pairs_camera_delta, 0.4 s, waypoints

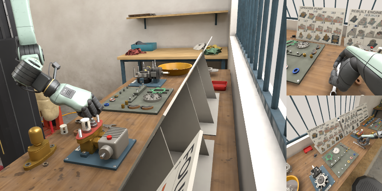R -187 70 853, 29 65 70, 90 6 -43, 2, tips 23 39 129, 24 68 131, 8 53 82, -13 49 72. Base. Camera 363, -7 -95 -32

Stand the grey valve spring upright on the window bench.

position x=+23 y=-7 z=+63 rotation rx=+5.6 ry=+0.1 rz=-3.0 grip=-2 thumb thumb_x=+0 thumb_y=+4 thumb_z=-2 index index_x=+1 index_y=-4 index_z=-1 middle middle_x=+0 middle_y=+0 middle_z=-2 ring ring_x=+0 ring_y=+1 ring_z=-2 | base forward=+0 left=+0 turn_left=+0.0
